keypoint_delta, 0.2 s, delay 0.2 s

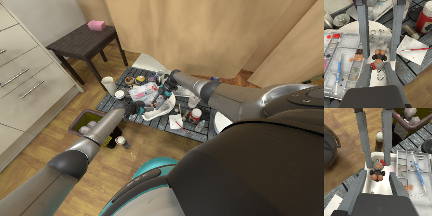R -44 582 395, -53 79 -30, -50 -1 87, 45. L -73 581 375, 48 73 49, 67 5 -74, 26. Head -27 57. Camera 748, 0 84 54, 100 0 0

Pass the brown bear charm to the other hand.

R500500499496501507504501494 L500500500496500504504500496
